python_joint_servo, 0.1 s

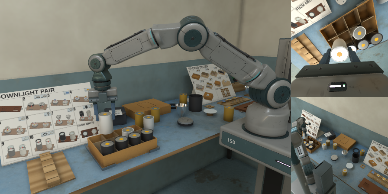R joints 23 50 -26 65 21 69 65, 577 -381 167, -1 1 -100, -92 40 1, 54. Torso joints 519. Base. Camera 862 371 469, -52 -81 -27, -84 55 -3
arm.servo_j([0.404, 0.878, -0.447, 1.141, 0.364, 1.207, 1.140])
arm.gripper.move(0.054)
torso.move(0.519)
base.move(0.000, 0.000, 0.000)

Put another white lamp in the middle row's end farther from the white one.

arm.servo_j([0.411, 0.942, -0.435, 1.010, 0.371, 1.269, 1.171])
arm.gripper.move(0.044)
